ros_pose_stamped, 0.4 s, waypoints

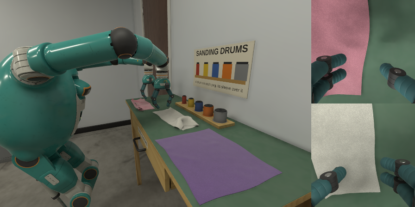R 559 -163 926, -1 -1 -100, -100 -1 1, 46, tips 0 -32 146, 12 31 147, -12 31 147. L 559 78 926, -1 1 -100, 100 1 -1, 45, tips 0 32 146, 12 -31 147, -12 -31 147. Base. Camera 276 -876 1160, 31 91 -28, 94 -33 -5
right_pose: {position: {x: 0.5592, y: -0.1633, z: 0.9263}, orientation: {x: 0.709, y: -0.705, z: -0.003, w: 0.006}}
right_gripper: {position: 0.0460}
right_thumb: {thumb_x: 0.0000, thumb_y: -0.0321, thumb_z: 0.1456}
right_index: {index_x: 0.0115, index_y: 0.0311, index_z: 0.1466}
right_middle: {middle_x: -0.0115, middle_y: 0.0309, middle_z: 0.1465}
left_pose: {position: {x: 0.5592, y: 0.0779, z: 0.9260}, orientation: {x: -0.705, y: -0.709, z: -0.001, w: 0.005}}
left_gripper: {position: 0.0453}
left_thumb: {thumb_x: 0.0000, thumb_y: 0.0317, thumb_z: 0.1456}
left_index: {index_x: 0.0115, index_y: -0.0306, index_z: 0.1467}
left_middle: {middle_x: -0.0115, middle_y: -0.0308, middle_z: 0.1467}
base: {forward: 0.0000, left: 0.0000, turn_left: 0.000}

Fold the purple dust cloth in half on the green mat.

right_pose: {position: {x: 0.5592, y: -0.1639, z: 0.9261}, orientation: {x: 0.709, y: -0.705, z: -0.003, w: 0.006}}
right_gripper: {position: 0.0462}
right_thumb: {thumb_x: 0.0000, thumb_y: -0.0322, thumb_z: 0.1457}
right_index: {index_x: 0.0115, index_y: 0.0305, index_z: 0.1470}
right_middle: {middle_x: -0.0115, middle_y: 0.0314, middle_z: 0.1463}
left_pose: {position: {x: 0.5591, y: 0.0775, z: 0.9261}, orientation: {x: -0.705, y: -0.709, z: -0.002, w: 0.006}}
left_gripper: {position: 0.0457}
left_thumb: {thumb_x: 0.0000, thumb_y: 0.0323, thumb_z: 0.1456}
left_index: {index_x: 0.0115, index_y: -0.0314, index_z: 0.1468}
left_middle: {middle_x: -0.0115, middle_y: -0.0312, middle_z: 0.1468}
base: {forward: 0.0000, left: -0.0545, turn_left: 0.002}
